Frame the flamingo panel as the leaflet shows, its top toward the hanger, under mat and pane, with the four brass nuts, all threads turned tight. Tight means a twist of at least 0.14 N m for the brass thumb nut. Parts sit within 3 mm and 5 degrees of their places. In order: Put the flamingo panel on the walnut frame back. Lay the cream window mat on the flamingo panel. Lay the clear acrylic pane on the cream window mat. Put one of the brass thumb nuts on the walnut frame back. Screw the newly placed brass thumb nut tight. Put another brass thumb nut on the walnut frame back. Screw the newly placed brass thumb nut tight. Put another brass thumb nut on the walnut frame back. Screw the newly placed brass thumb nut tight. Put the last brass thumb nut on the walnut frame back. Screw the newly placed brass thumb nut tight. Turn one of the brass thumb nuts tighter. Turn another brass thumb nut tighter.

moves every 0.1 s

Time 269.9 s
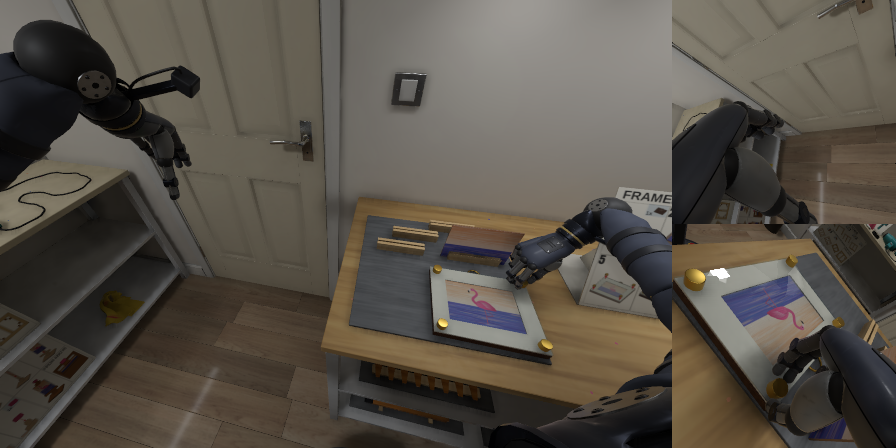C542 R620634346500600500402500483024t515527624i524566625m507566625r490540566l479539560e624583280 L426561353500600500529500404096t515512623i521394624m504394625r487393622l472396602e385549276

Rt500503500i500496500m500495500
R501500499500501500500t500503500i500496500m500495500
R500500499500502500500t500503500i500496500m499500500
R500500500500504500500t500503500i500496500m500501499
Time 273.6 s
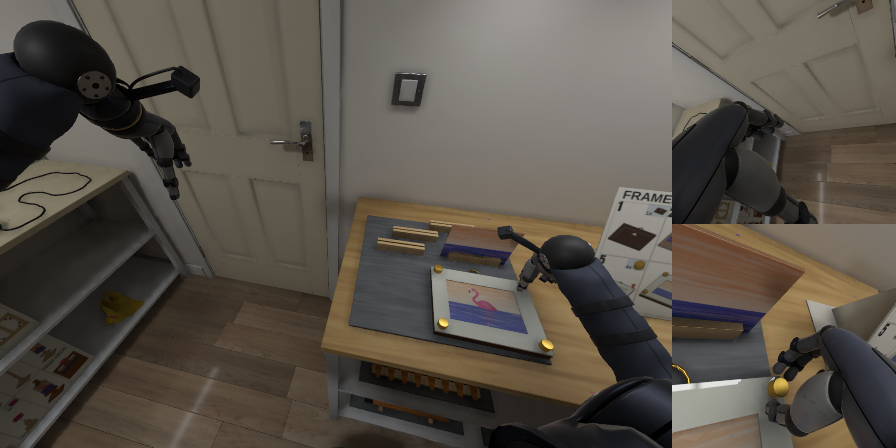C542 R621635346500600499567500574029t515525624i524569625m506569626r490540559l478541554e616608251 L426561353500600500529500404096t515512623i521394624m504394625r487393622l472396602e385549276

R500500500500449501500r500500503l500500503
R500500500501450500500r500500502l500500503
R501500500501450501500r500500502
R501499500501450501500r500500502
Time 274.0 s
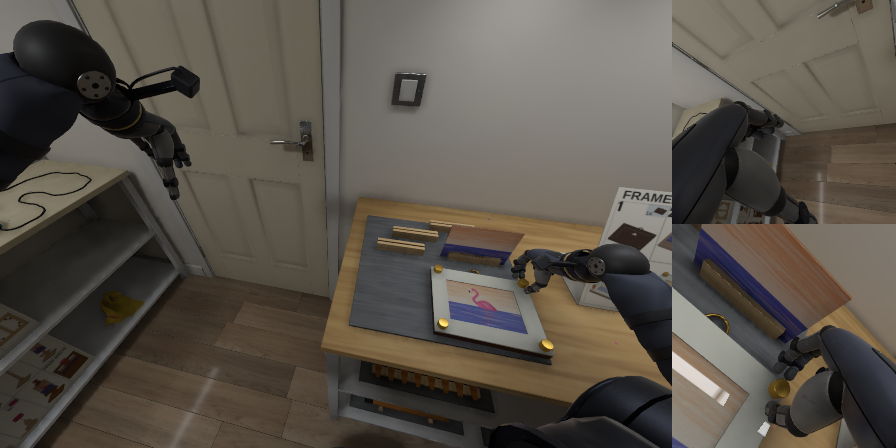C542 R621635346500600499498501600030t515524624i524569625m506570626r490540563l478541557e622598244 L426561353500600500529500404096t515512623i521394624m504394625r487393622l472396602e385549276

R501499500501450501500r500500503l501498502
R501500500500450501500
R500500501500449501500l501500501
R500500501500449501500l500500501
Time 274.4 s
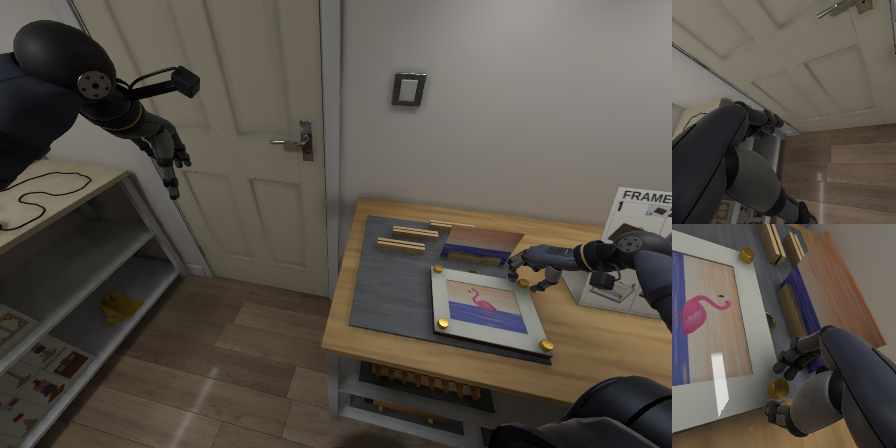C542 R621635346500600499430501572030t515524624i524569625m506570626r490540566l479539559e627590254 L426561353500600500529500404096t515512623i521394624m504394625r487393622l472396602e385549276

R500500500500449500500
R500499500501451500500
R500499500501457500500
R501499499500462500500
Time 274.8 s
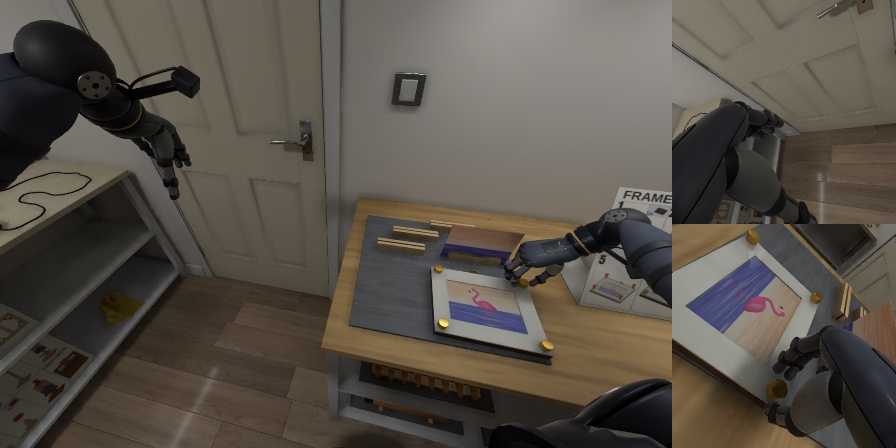C542 R621635346500600500400500509030t515524624i524569625m506570626r490540566l478539560e628581273 L426561353500600500529500404096t515512623i521394624m504394625r487393622l472396602e385549276

R501499499499471500500
R501499500500485500500 L501500500
R500500500500496500500
hold
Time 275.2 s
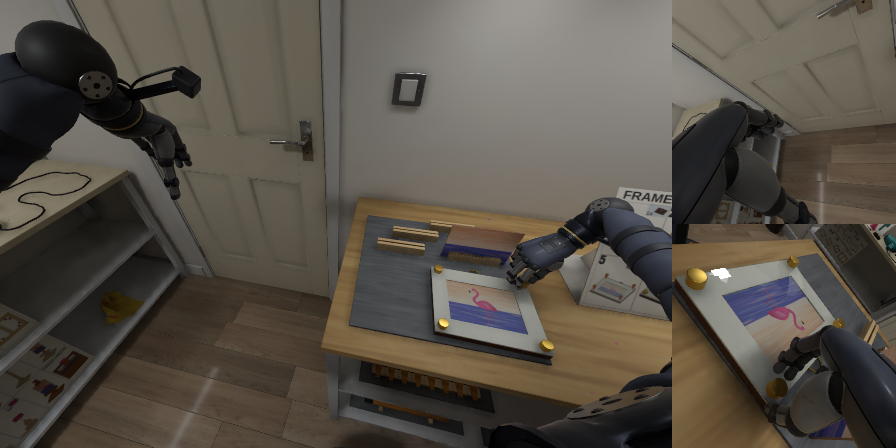C542 R621634346500600500402500482030t515524624i524569625m506570626r490540566l478539560e625580280 L427561354500600500529500404096t515512623i521394624m504394625r487393622l472396602e386549276

hold
L499500500
hold
R499501500
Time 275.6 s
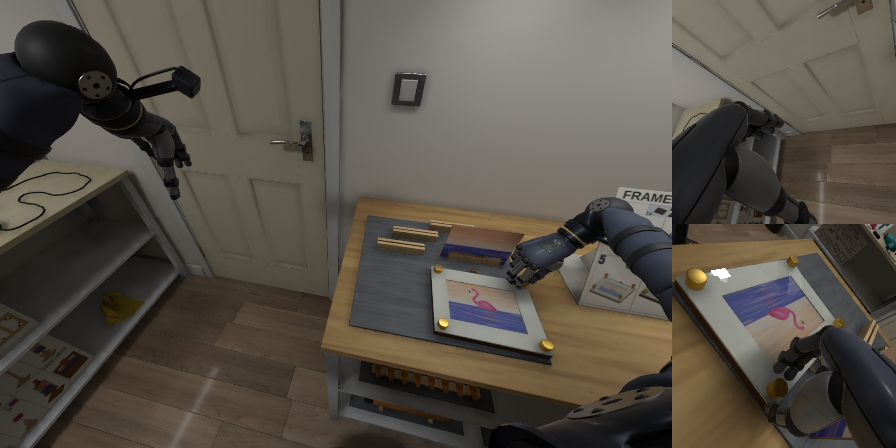C542 R621634346500600500402500482030t515524624i524569625m506570626r490540566l478539560e625580280 L426561354500600500529500404096t515512623i521394624m504394625r487393622l472396602e386549276

R499501500
hold
hold
R500500500t500504500i500495500m500494500
hold
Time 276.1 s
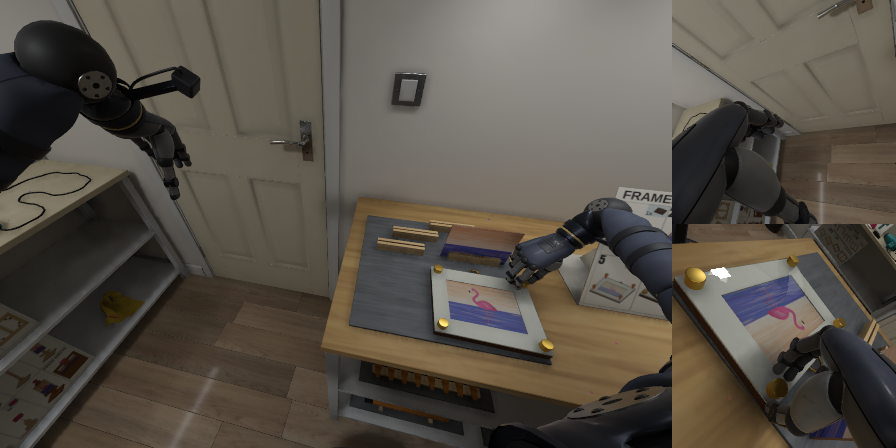C542 R621635346500600500402500482026t515526624i524567625m506567626r490540566l478539560e625580280 L426561354500600500529500404096t515512623i521394624m504394625r487393622l472396602e386549276

R501500500500501500500t500504500i500495500m500494500
Rt500504500i500495500m500494500
R501500499500501500500i500495500m500494500
R501500499500501500500t500503500i499495500m500494500
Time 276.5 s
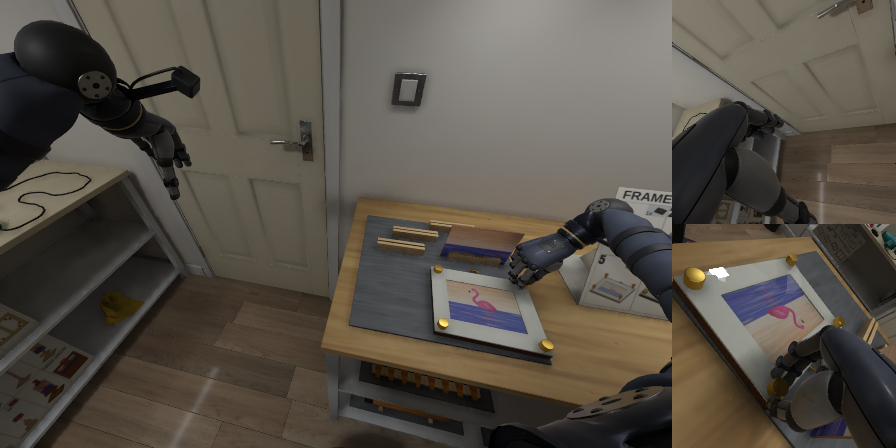C542 R621635346500600500401500484016t515530624i524561626m506561626r490540566l478539560e625580280 L426561354500600500529500404096t515512623i521394624m504394625r487393622l472396602e386549276

R501500500500502500500t500501500i499498500m500498499
R501500500500504500500t501507498i499497498m500496497r500500498l501500499
R501500500500512500500t502512496i499494497m499493496r500500497l501500497
R501500500500520500500t502513496i499493497m499492496r500500497
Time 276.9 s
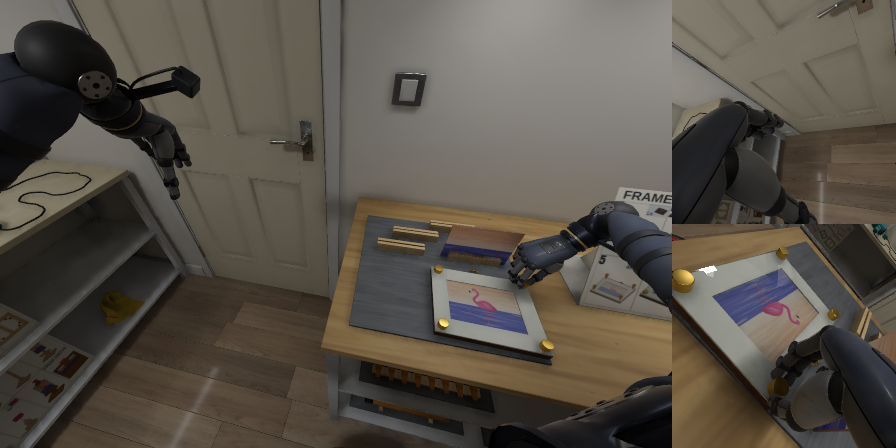C542 R621635346500600499400500496014t515532624i524561625m506560625r490540564l479539558e626580278 L426561354500600500529500404096t515512623i521394624m504394625r487393622l472396602e386549276

R500500500500528500500r500500497l501500497
R499500500500534500500r500500497
R499500500500538500500t501508498i499495499m500495498r500500497l501501498
R500499500500543500500t501508498i499496499m500496499r500500497l500500498
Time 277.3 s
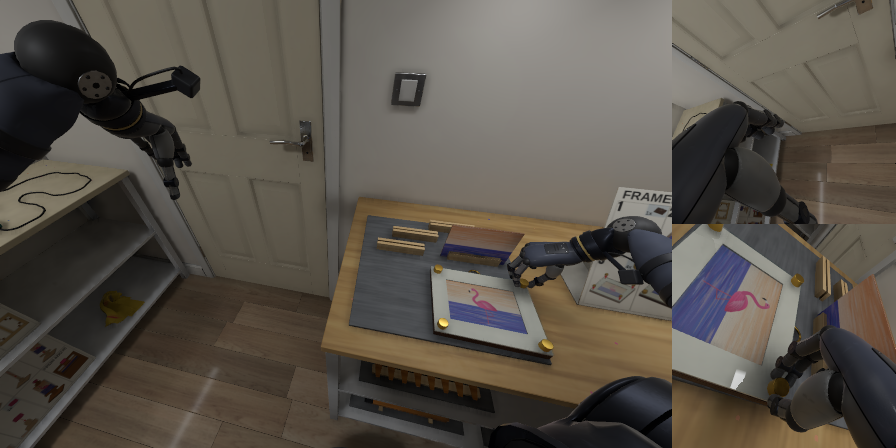C542 R621635346500600499412500547013t515531624i524560625m506559625r490540561l479540555e629582265 L426561354500600500529500404096t515512623i521394624m504394625r487393622l472396602e385549276

R500499500500548499500t501509498i499495499l500500498
R500500499500551499500t501511497m500495498r500501497l500500498
R500500499501551500500t501512496i498494498m500494497l500501498e493517464
R500500500501549500500e487525474
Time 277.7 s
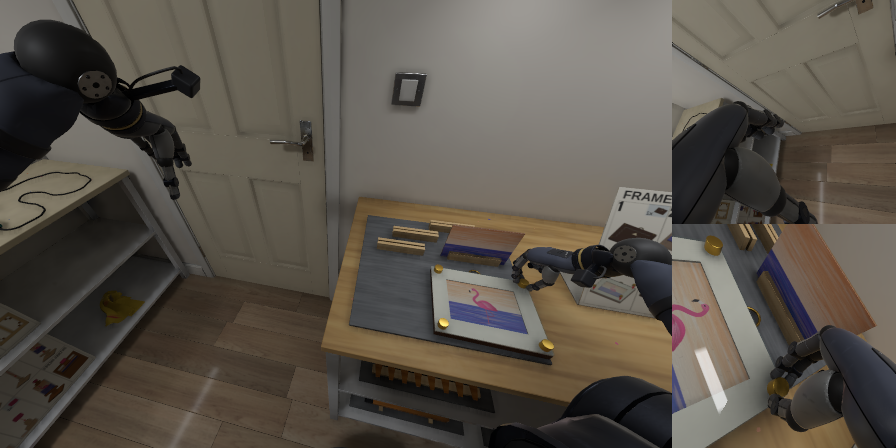C542 R621635346500600500467500594013t515532624i524561625m506560625r491541558l479540552e627590247 L426561354500600500529500404096t515512623i521394624m504394625r487393622l472396602e386549276

R500500500500549500500r499501499l500501499
R500500500500549500500t501511497i499493498r499501499l500501499e487521494
R500499500500549500500
R500499500500550500500
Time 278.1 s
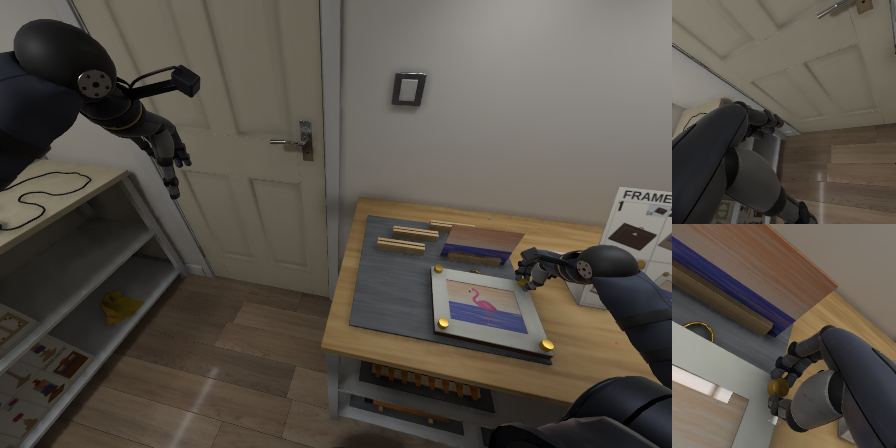C542 R621635346499600500538500593013t514532624i524560625m506559625r490542557l478541551e621600244 L426561354500600500529500404096t515512623i521394624m504394625r487393622l472396602e386549276

R500500500500551500500m500494498r500502499
R500500501499551500500e492511533
R500499501499551500500
R501499500499551499500e488508545
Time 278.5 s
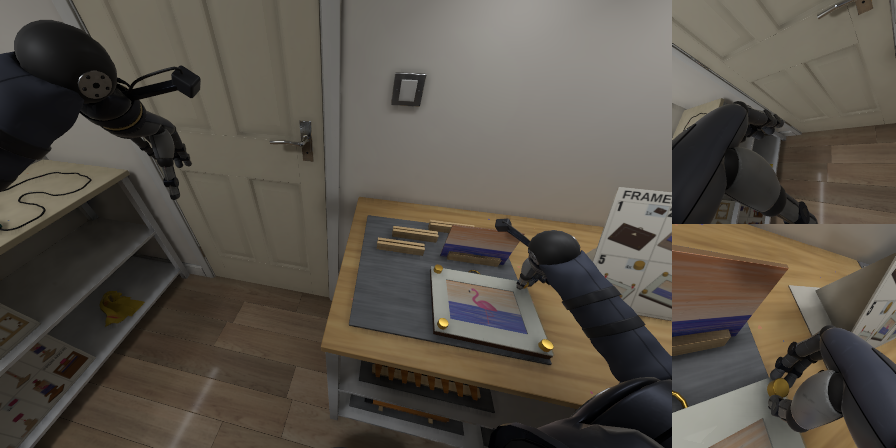C542 R621635346499600501591500541013t514531624i524559625m506559625r490543556l478541551e616606256 L426561354500600500529500404096t515512623i521394624m504394625r487393622l472396602e385549276

R500499500499548499500
R500499500499530500500
R500499500499511500500
Rt503511497i499496499m500495498l500501500
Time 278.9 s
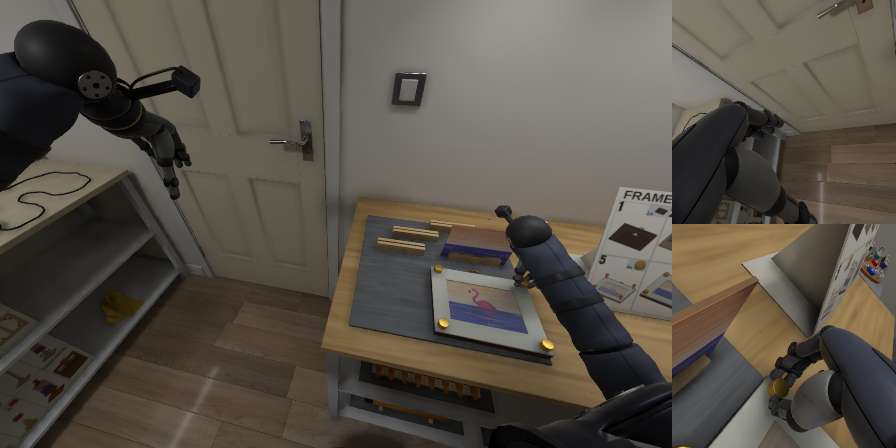C542 R621635346500600501600500506013t514531624i524559625m506559625r490543556l478541551e612609268 L426561354500600500529500404096t515512623i521394624m504394625r487393622l472396602e386549276

Rt503508498i499497499m500497499
Rt501506498i499498499
R500499500499498500500t500502500i500499500m500499500l500499500
R500499500500495500500t499500500i500501500m500501500
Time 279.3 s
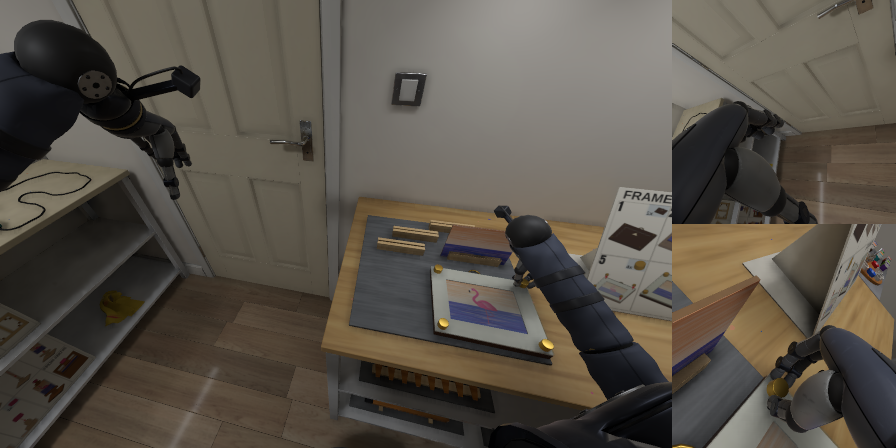C542 R621635346500600500600500508015t515530624i524560626m506560626r490543556l478542551e612609268 L426561354500600500529500404096t515512623i521394624m504394625r487393622l472396602e386549276

R499499500500486500500t499498500i500502500m500502500
R499499500500475501500t499497500i500503500m500503500
R499500500500463501500t499496500i500504500m500504500e517487468
R499500500500454500500t500494500i500507500m500509499r500498503l501499504
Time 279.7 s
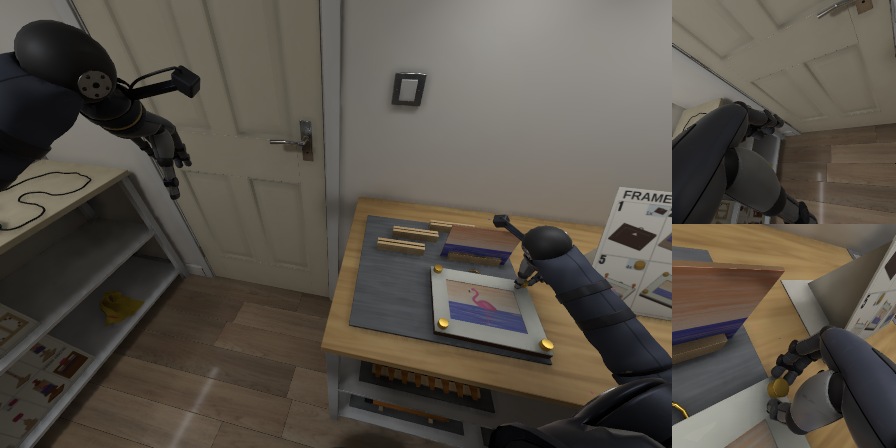C542 R621635347500600500587500549023t514526624i524564625m506564626r490543556l478541551e617606259 L426561354500600500529500404096t515512623i521394624m504394625r487393622l472396602e386549276

R499500500500450500500t501497500r500499503l501499503
R499499500500450500500m500505500r500498506l500500504
R500500500501450500500m500501500r500499503l501499504
R501500500501450501500l500500503
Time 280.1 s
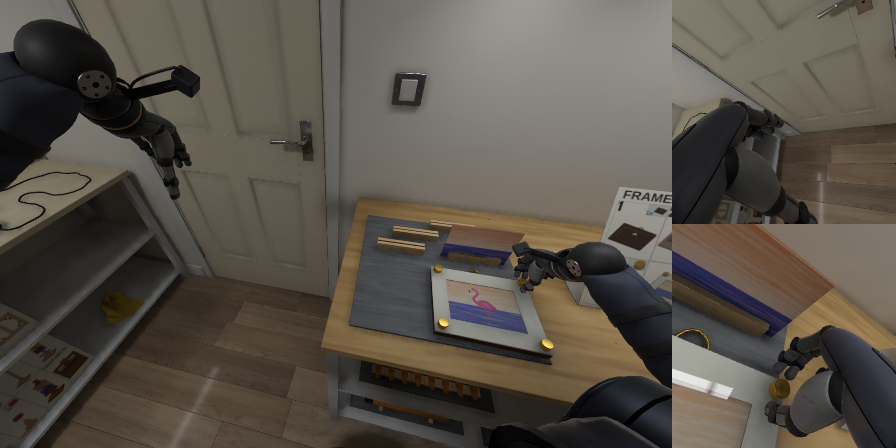C542 R621635347500600499530501595031t515524624i524569625m506571625r490541561l478540557e622599246 L426561354500600500529500404096t515512623i521394624m504394625r487393622l472396602e386549276

R501500499501451501500r500500502
R501500499501452501500l500500502
R501500500500452501500r500500502l501499502
R500500501500452500500r500500502l501499502
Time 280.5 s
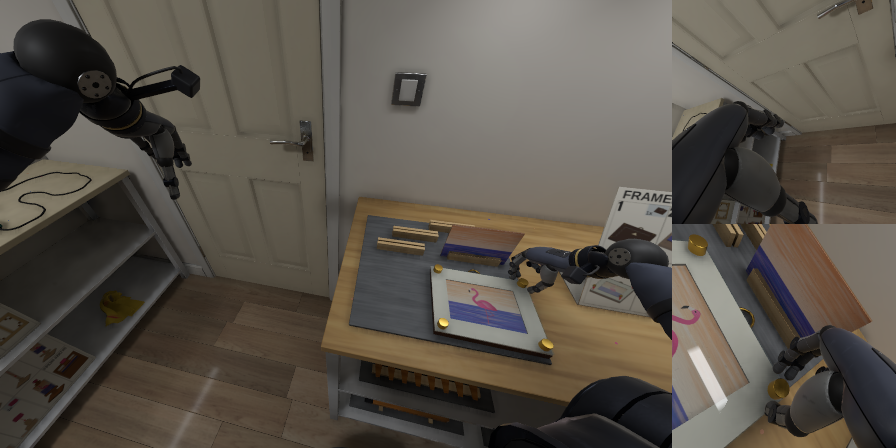C542 R621634347500600499459501591031t515524624i524569625m506570625r490541564l478539559e627590246 L426561354500600500529500404096t515512623i521394624m504394625r487393622l472396602e386549276

R500500500500451500500r500500502
R500500500500450501500
R500500500500451501500r500499501
R500500500500454500500
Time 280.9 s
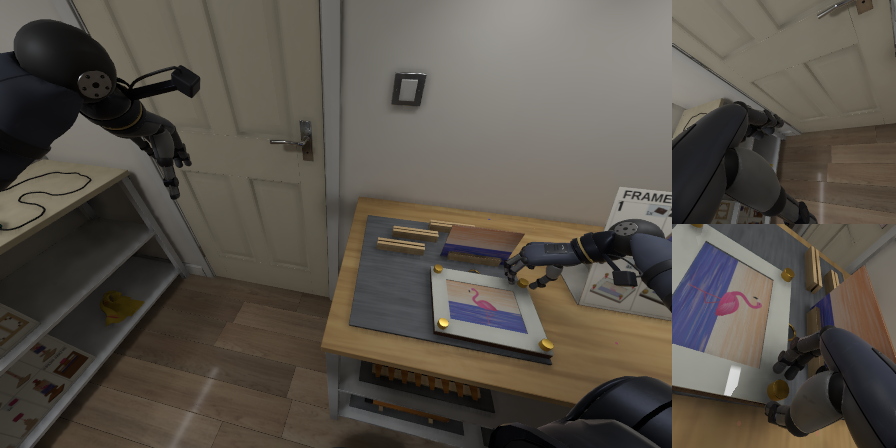C542 R620635347500600500409500541031t515524624i524569625m506570625r490540566l479539560e629584261 L426561354500600500529500404096t515512623i521394624m504394625r487393622l472396602e385549276

R500499500500459500500
R501499500500464500500
R501499499500468500500
R501499499500474500500
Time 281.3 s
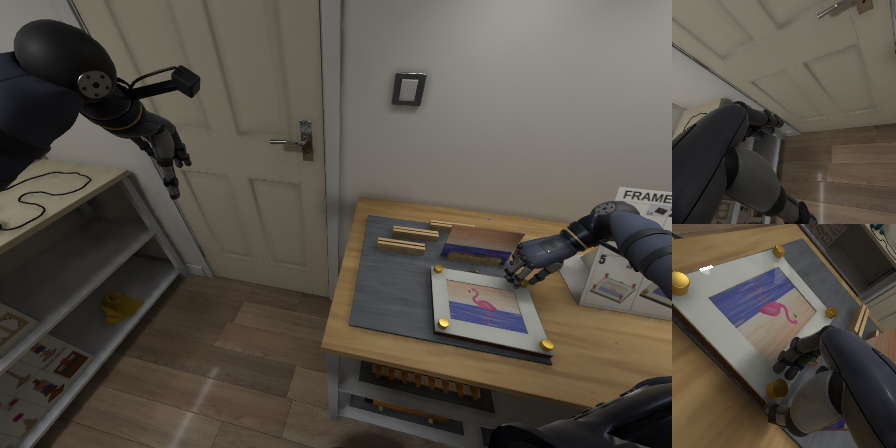C542 R621634346500600500400500490031t515524624i524569625m506570625r490540566l479539560e627577277 L426561354500600500529500404096t515512623i521394624m504394625r487393622l472396602e386549276

R500500500500485500500
hold
hold
hold
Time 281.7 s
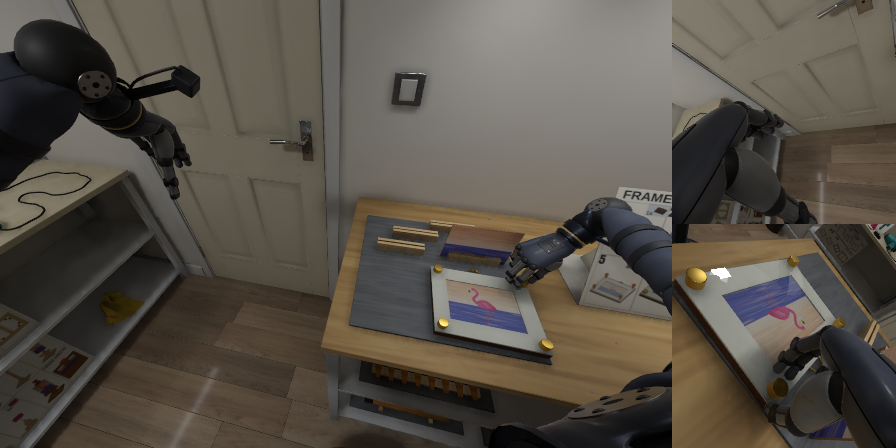C542 R621634347500600500402500482031t515524624i524569625m506570625r490540566l479539560e626578280 L426561354500600500529500404096t515512623i521394624m504394625r487393622l472396602e386549276

R499500500
Rt500502500i499497500m500498500
Rt500505500i499495500m500496500
R501500500500501500500i500495500m500496500
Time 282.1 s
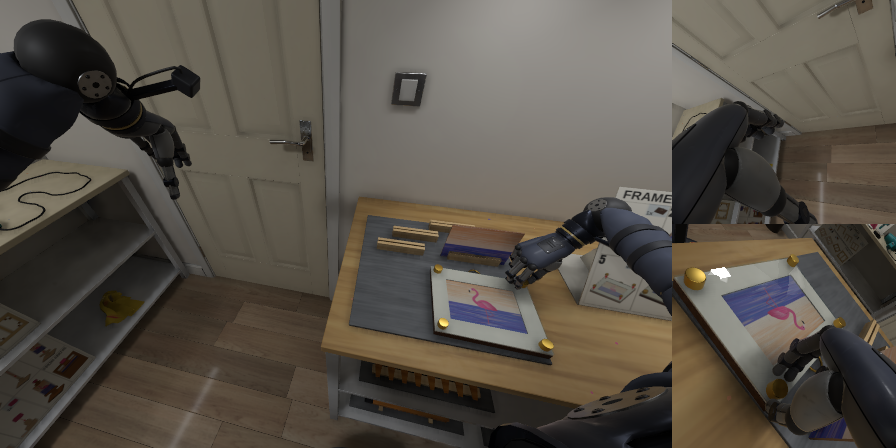C542 R621635347500600500402500482025t515527624i523566625m506568625r490540566l479539560e626578280 L426561354500600500529500404096t515512623i521394624m504394625r487393622l472396602e386549276

Rt500504500i500495500m500496500
Rt500504500i500495500m500496500
R501500500500501500500t500504500i500495500m500496500
Rt500499500i500494500m500495500
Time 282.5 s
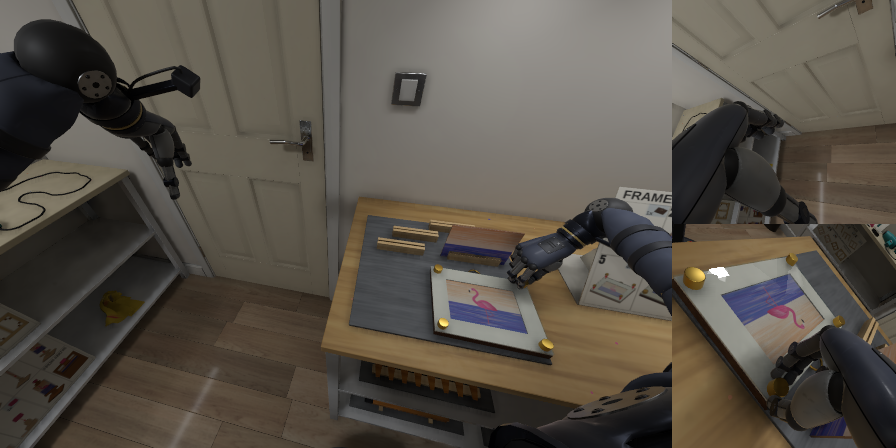C542 R621635347500600500401500484017t515530625i524561626m506563625r490540566l479539560e626578280 L426561354500600500529500404096t515512623i521394624m504394625r487393622l472396602e386549276

R500500500500502500500i500499500m500495500
R500500500500503500500t500503499i499497499m500500499
R501500500500510500500t501509498i499495498m500498499r500500499l500500499
R501500500500518500500t501514497i499492498m500496498r500500497l501500497
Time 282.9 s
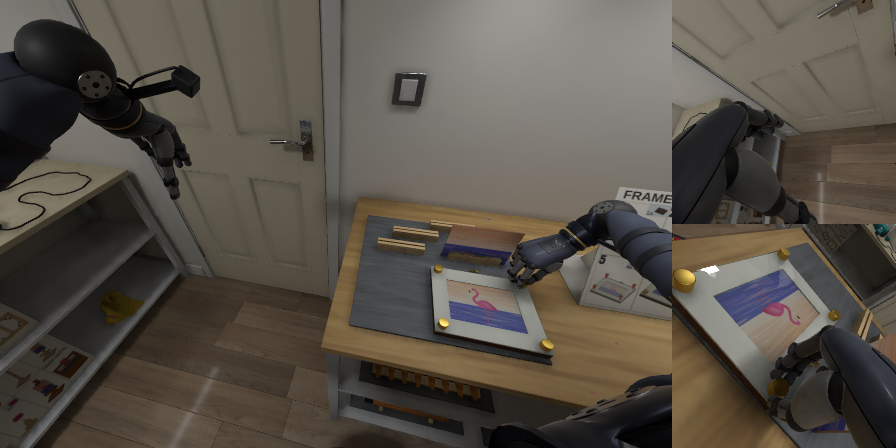C542 R621635347500600499400500495014t515531624i524560626m506562625r490540565l479539559e627578278 L426561354500600500529500404096t515512623i521394624m504394625r487393622l472396602e386549276

R500500500500525500500t501510498i499493498e507502475
R499500500500529500500r500500497l501501497
R500500500500530500500r500500497l501500497
R500500500500535500500l500500498
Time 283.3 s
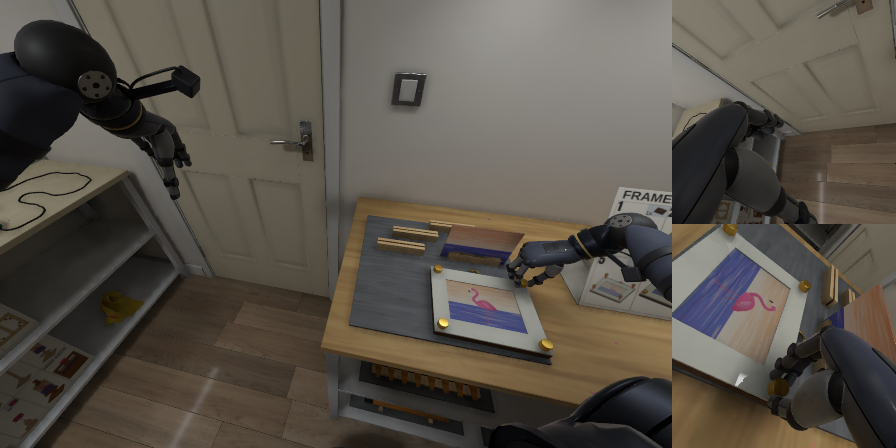C542 R621635347500600499407500537013t514531624i525559626m506561625r490540561l479539555e629580267 L426561354500600500529500404096t515512623i521394624m504394625r487393622l472396602e386549276

R500500500501543500500t503510498r500500497l500500498
R500500500501548500500
R501500500500549500500t503512496i498493497r500501497l500501498
R501500500500548500500t503514496i498492497m500495498l500501498e498505468
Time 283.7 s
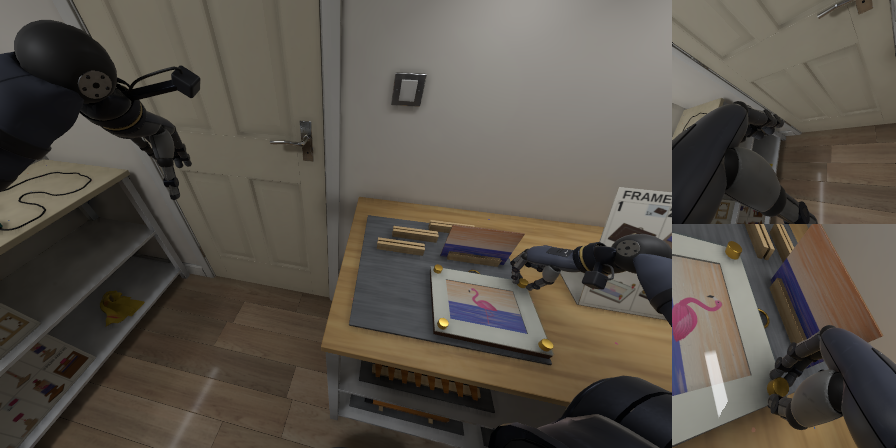C542 R621635347500600499453500588013t515532624i525560626m506561625r490540558l479540553e628588250 L426561354500600500529500404096t515512623i521394624m504394625r487393622l472396602e386549276

R500500500500546500500
R500500500500545500500t502513496r499501499l500501499
R500500500500546500500l500501499
R500500500500547500500
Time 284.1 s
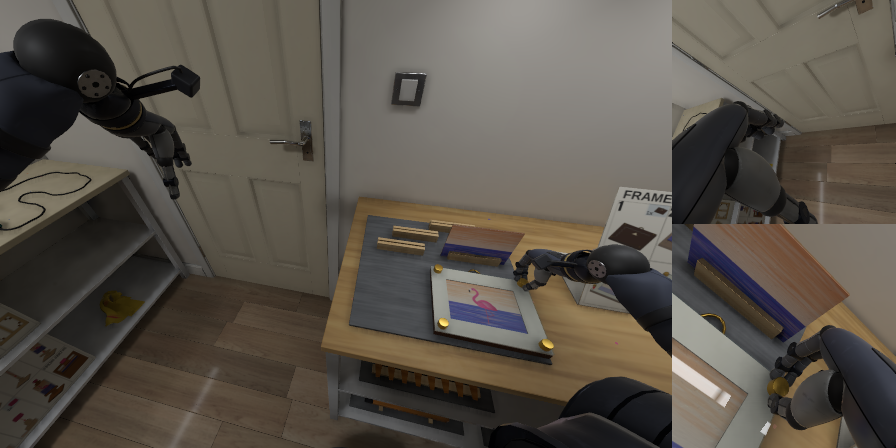C542 R621635346500600500519500598013t515532624i525560626m507561625r490541557l478541551e627590243 L426561354500600500529500404096t515512623i521394624m504394625r487393622l472396602e386549276

R500500501500548500500r500502499
R500500501500550500500
R500500501500551500500
R501500501499551499500
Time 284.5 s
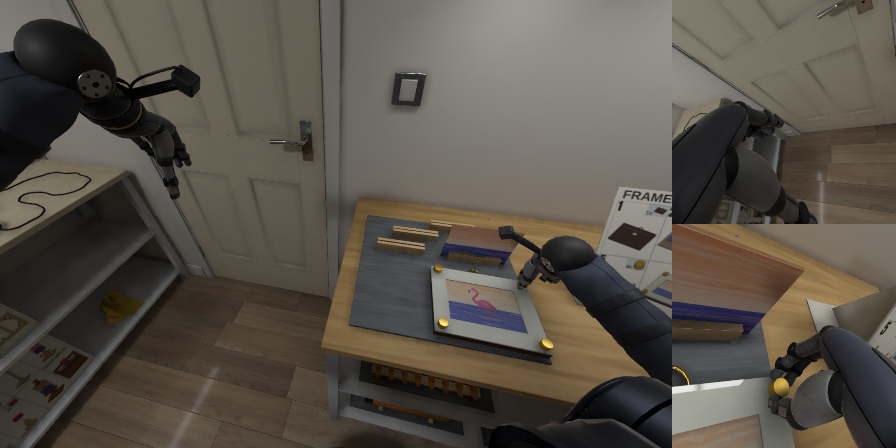C542 R621635347499600501580500559013t514532624i525559626m507561625r490543556l478541551e623597252 L426561354500600500529500404096t515512623i521394624m504394625r487393622l472396602e386549276

R501500501499552500500
R501499500499549500500
R500499500499532500500
R500499500499513500500
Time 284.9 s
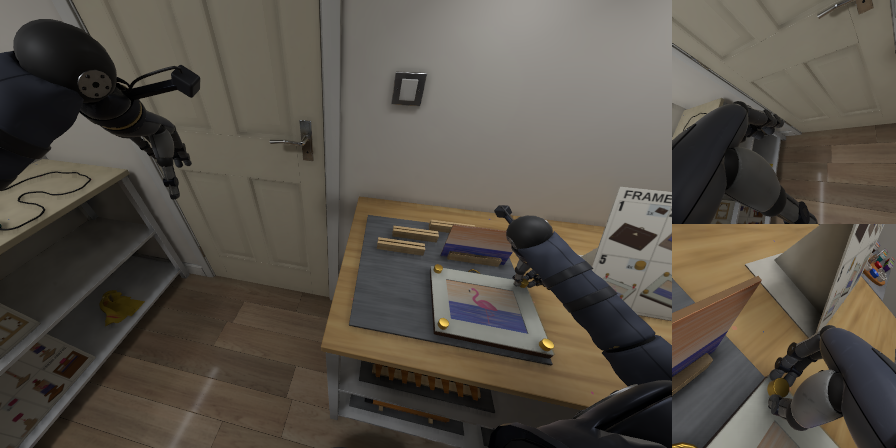C542 R621635346500600501600500506013t514532624i524559625m507560625r490543556l478541551e618602267 L426561353500600500529500404096t515512623i521394624m504394625r487393622l472396602e386549275

hold
R501499499499500500500t504510497i498494498m499498499
Rt503508498i498495499
R500499500499498500500t501503499i500498499m500499499
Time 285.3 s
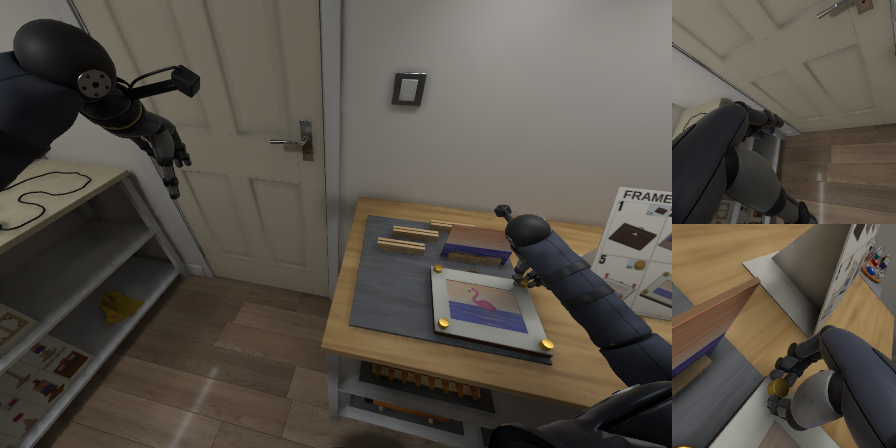C542 R621635347500600500600500506014t515531624i524560626m506560625r490543556l478541551e618602268 L426561354500600500529500404096t515512623i521394624m504394625r487393622l472396602e386549276

R500499500500495500500t499500500i501500500m501501500
R500499500500487500500t499498500i500502500m501502500e508492488
R499499500500477500500t499497500i500503500m500503500
R499499500500465500500t500497500i500504500m500504500
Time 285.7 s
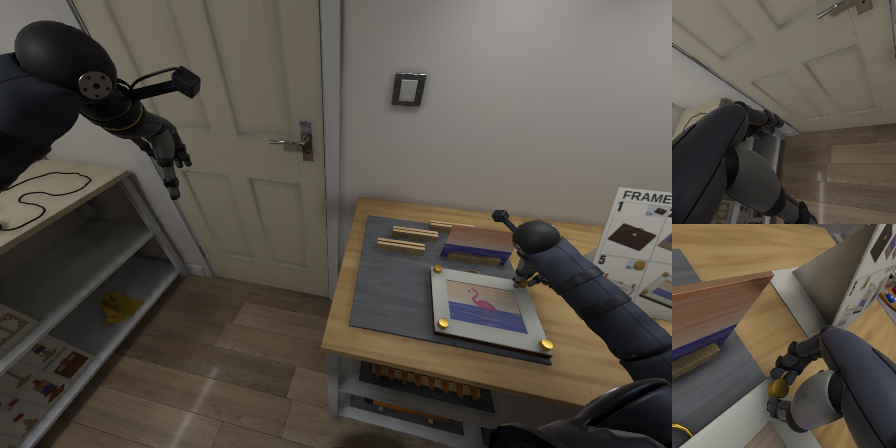C542 R621635347500600500595500532020t514528625i525562626m506563625r490543556l478541551e620600264 L426561354500600500529500404096t515512623i521394624m504394625r487393622l472396602e386549276

R499500500500455500500t500494500i500509500m500507501r500499502l500499503
R499500499500450500500t501496500i499507500r500498506
R500500499500449501500r500499504l501497504
R500500500501450501500m500501500l501499504
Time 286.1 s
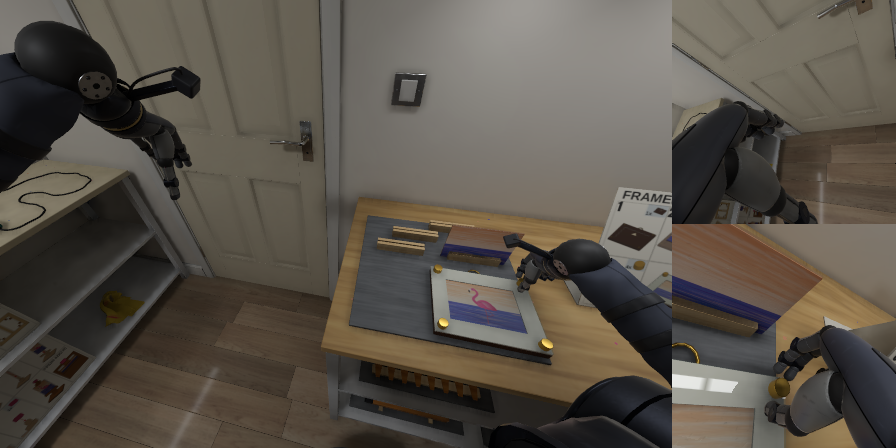C542 R621635347500600499549501587031t515524625i524570626m507570626r490541561l478539555e625595248 L426561354500600500529500404096t515512623i521394624m504394625r487393622l472396602e385549276

R500500500501452500500r500498504l501499504
R501500499501454500500l500501503
R501500500501455501500l500500502
R501500500500456501500r500500502
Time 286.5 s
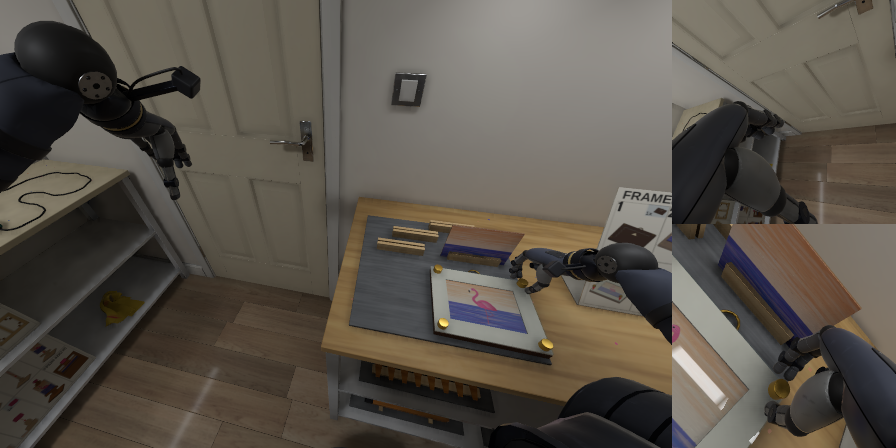C542 R621635347500600500482500598031t515524625i524570626m507570626r490539564l478539559e628587244 L426561354500600500529500404096t515512623i521394624m504394625r487393622l472396602e386549276

R501500500500457501500
R500500501500456501500r500501501
R499500500500453500500r500501501
R500499500501452500500
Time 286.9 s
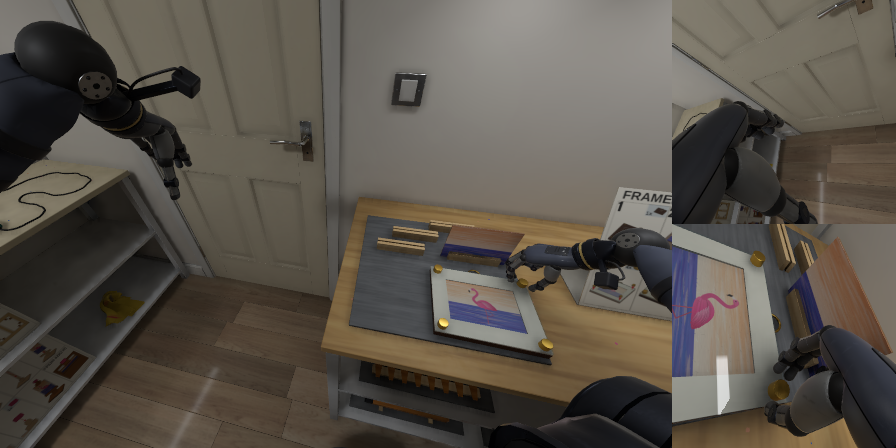C542 R620635347500600499424501565031t515524625i524570626m507570626r490540566l478539559e630583254 L426561354500600500529500404096t515512623i521394624m504394625r487393622l472396602e385549276

R500499500500455501500
R500500501500460500500e501475541
R500500500500466500500
R501499499500471500500
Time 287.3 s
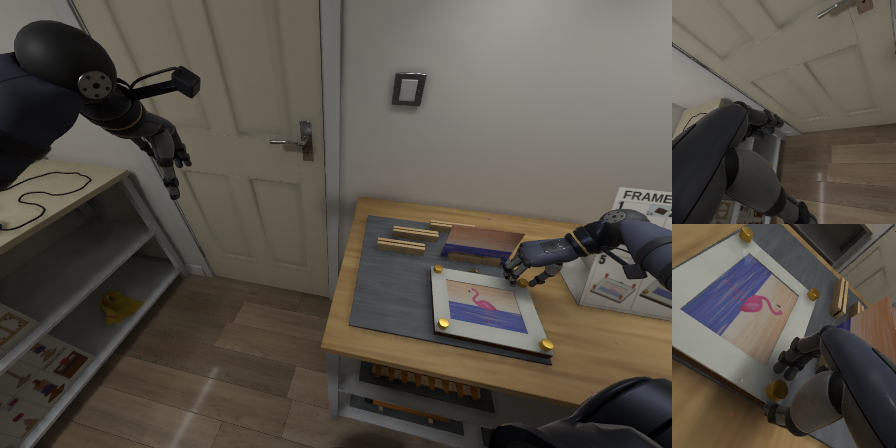C542 R621635347500600499401500515031t515524625i524570626m507570626r490540566l478539559e630574271 L426561354500600500529500404096t515512623i521394624m504394625r487393622l472396602e386549276

R501499499500475500500
R501500499500476500500
R500501500500480500500
R499500501500489500500
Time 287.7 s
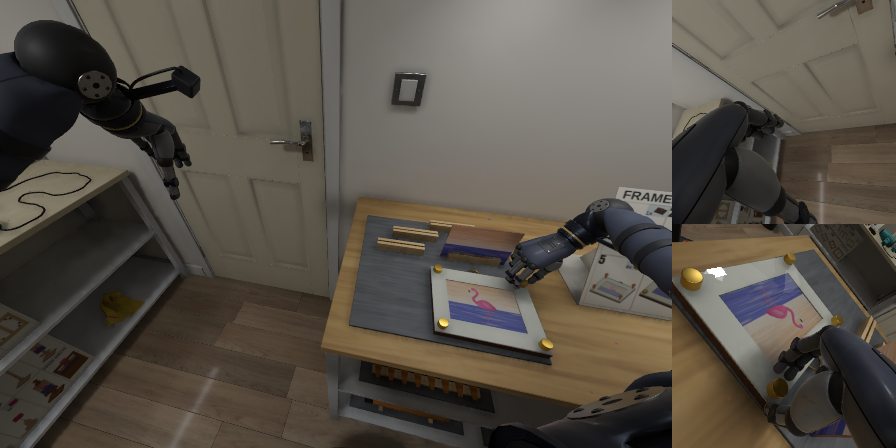C542 R621635347500600500401500483031t515524625i524570626m507570626r490540566l478539559e627575280 L426561354500600500529500404096t515512623i521394624m504394625r487393622l472396602e385549276

hold
hold
hold
hold
Rt500506500i500494500m500494500
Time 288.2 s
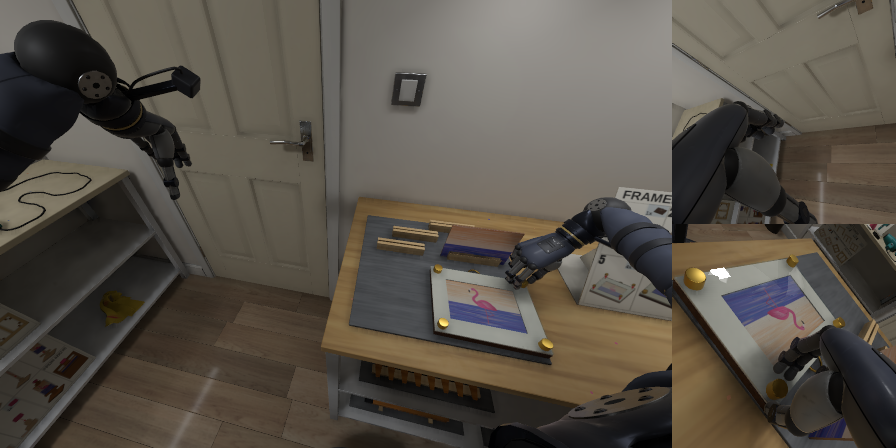C542 R621635347500600500402500482031t515524625i524570626m507570626r490540566l478539559e626576281 L426561354500600500529500404096t515512623i521394624m504394625r487393622l472396602e386549276

R500500500500501500500
Rt500505500i500494500m500494500
R501500500t500505500i500494500m500494500
R501500500500501500500t500500499i500494500m500494500
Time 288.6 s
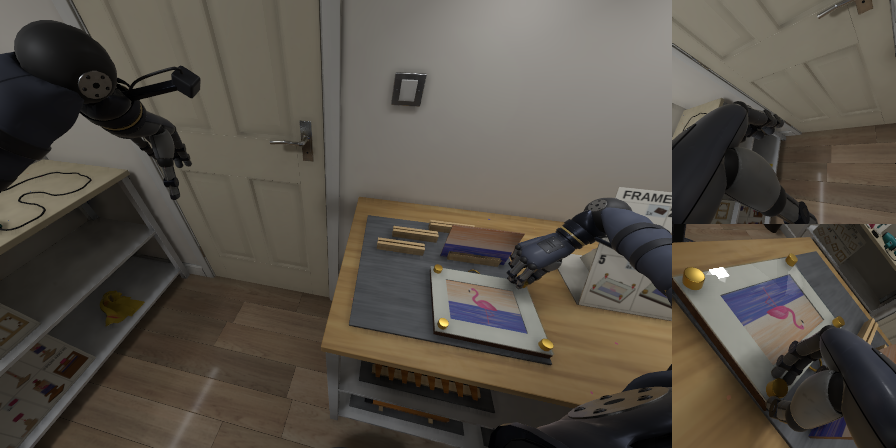C542 R621635347500600500402500483018t515529625i524562626m507562626r490540566l478539559e626576281 L426561354500600500529500404096t515512623i521394624m504394625r487393622l472396602e385549276

Rt500499500i500493500m500494500
R501500500500502500500t500505499i499497499m500498499
R502501500500505499500t501512497i499496497m499497497r500500498l501500499
R502501499500512499500t502517495i498494497m499495496r500500497l501500497
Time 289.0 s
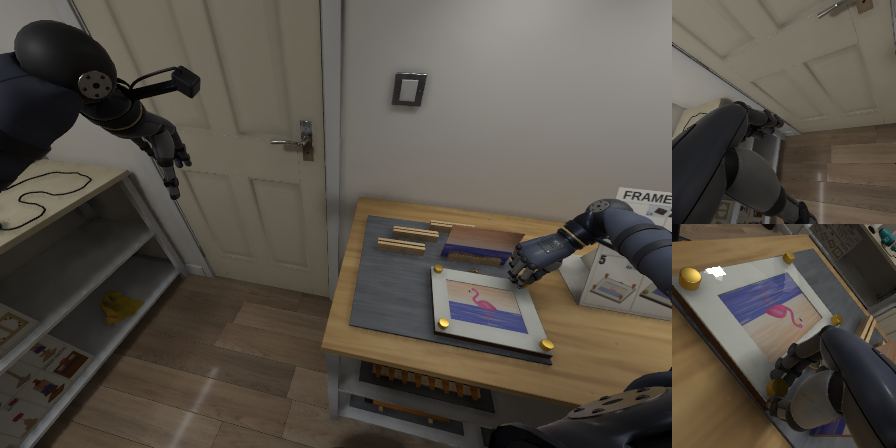C542 R621635347500600500401500487015t515531624i524560626m506560626r490540566l479539559e627576280 L426561354500600500529500404096t515512623i521394624m504394625r487393622l472396602e386549276

R501500500500519500500i498492497m499493497r500500497e509489483
R499499500500524501500t502513496r500500497l501500497e508499479
R499499500500526500500r500500497e505510473
R500499500500527500500r500500497l500501498
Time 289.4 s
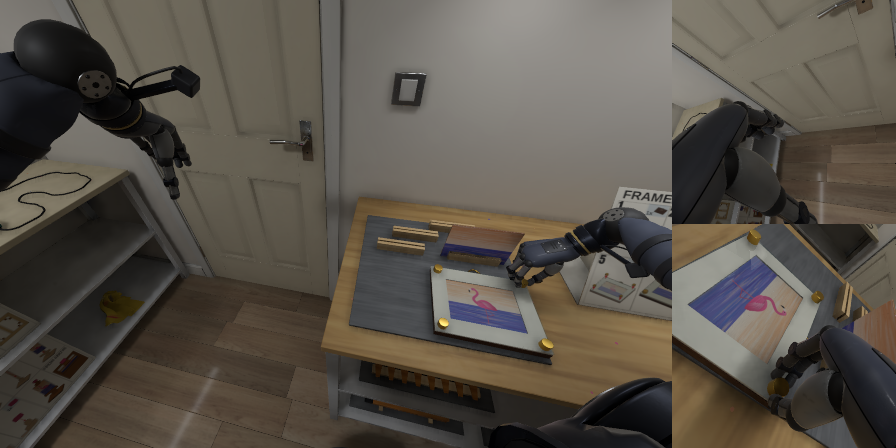C542 R621635347500600499402500520013t514532624i524560625m505559625r490540562l479539555e630575271 L426561354500600500529500404096t515512623i521394624m504394625r487393622l472396602e385549276

R500500500500530500500r500500497l500500498
R500500500501538500500
R500499500501546499500r500501497l500501498
R500499500500548500500e499510460
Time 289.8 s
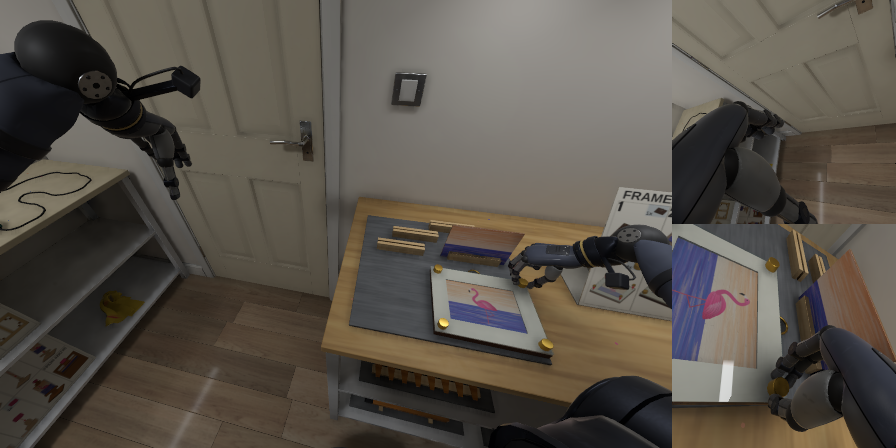C542 R621635347500600500427500569013t514532624i524560625m505559625r490540559l479540553e630583255 L426561354500600500529500404096t515512623i521394624m504394625r487393622l472396602e386549276

R500499500500547500500
R500499500500544500500r499501499l500501499e501496475
R500499500500542500500
R500499500500542500500
